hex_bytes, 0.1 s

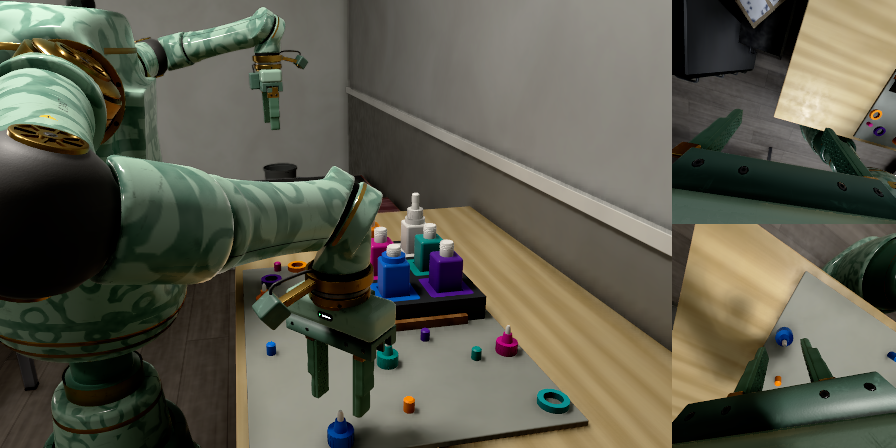R -2 374 510, -1 100 0, -80 -1 60, 46. L -158 196 1327, 1 100 0, 24 0 -97, 110. Base. Camera 449, -1 33 94, 100 2 0

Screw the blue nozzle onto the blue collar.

7FA80989080080080095D800800800800800800000800800800
